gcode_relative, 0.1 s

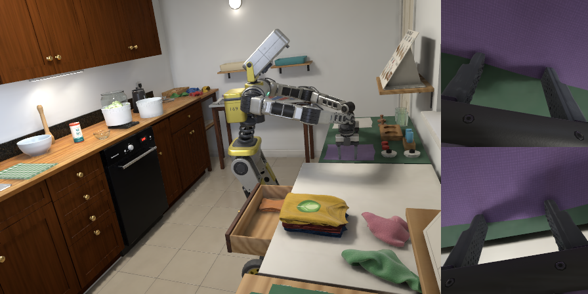R 507 -76 817, 1 1 -100, 99 -10 1, 66. L 538 159 818, 2 0 -100, -99 10 -2, 66. Base. Camera 364 -1817 1501, -28 91 -31, 96 25 -14

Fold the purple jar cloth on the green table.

T1 G91 G1 X0.1 Y-0.1 Z-2.0
T2 G91 G1 X0.0 Y0.0 Z-1.7
